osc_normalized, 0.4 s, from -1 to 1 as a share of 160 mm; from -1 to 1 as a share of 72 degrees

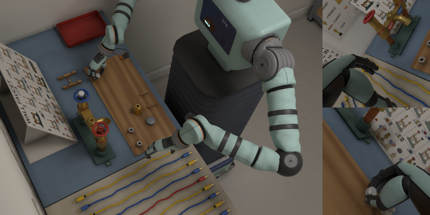R 429 -233 25, 0 0 -100, 98 18 0, 13, tips 13 25 104, 20 50 105, 5 50 105. L 411 238 153, 0 0 -100, -94 33 0, 71, tips 13 2 105, 20 -81 105, 5 -81 105. Base. Camera 813 695 1458, -32 -40 -86, -86 50 9

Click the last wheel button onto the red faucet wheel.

[0.092, 0.309, 0.297, -0.001, 0.000, 0.045, 1.00, 0.001, 0.009, -0.003, 0.000, 0.000, 0.000, 0.000, 0.000, 0.000, 0.000, 0.000, 0.000, 0.000, 0.000, 0.000, -0.76, 0.000, 0.000, 0.000, 0.000, 0.000, 0.000, 0.000, 0.000, 0.000, 0.000, 0.000, 0.000]
